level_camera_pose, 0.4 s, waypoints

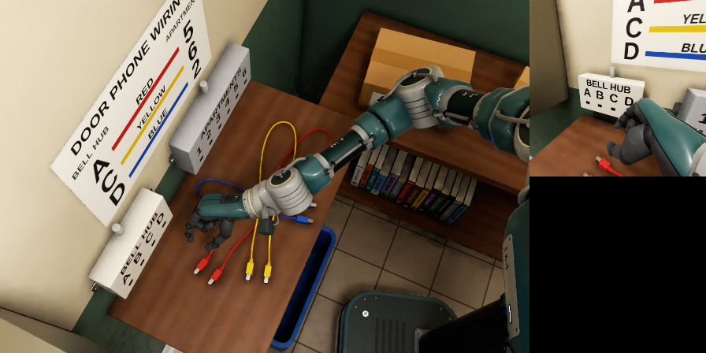R -142 996 300, -44 77 -47, -89 -28 37, 14, tips 15 26 124, 15 67 126, 6 44 75, -10 40 66, -22 39 60. Base. Camera 1112, -1 91 41, 100 1 0
R464749325456577453411472537014t500500500i500500500m500500500r500500500l500500500 B500500500

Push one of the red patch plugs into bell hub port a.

R463761323461574446418499557014l501499500
